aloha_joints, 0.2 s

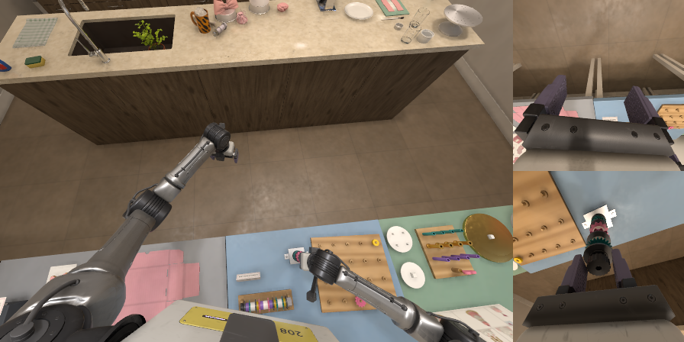R joints -1 49 -62 129 19 -85 65, 176 -203 234, 0 0 -100, -5 100 0, 42. L joints 32 21 -38 79 34 -94 30, 543 202 273, 0 0 -100, 0 -100 0, 94. Torso joints 679. Base. Camera 215 8 1002, 36 5 -93, 15 -99 0
[0.557, 0.359, -0.658, 1.373, 0.595, -1.646, 0.517, 1.00, -0.026, 0.847, -1.074, 2.258, 0.339, -1.475, 1.142, 0.44, 0.679, 0.000, 0.000, 0.000]

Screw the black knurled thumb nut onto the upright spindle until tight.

[0.557, 0.358, -0.658, 1.373, 0.595, -1.646, 0.517, 1.00, 0.087, 0.883, -1.210, 2.258, 0.363, -1.436, 0.733, 0.44, 0.679, 0.000, 0.000, 0.000]
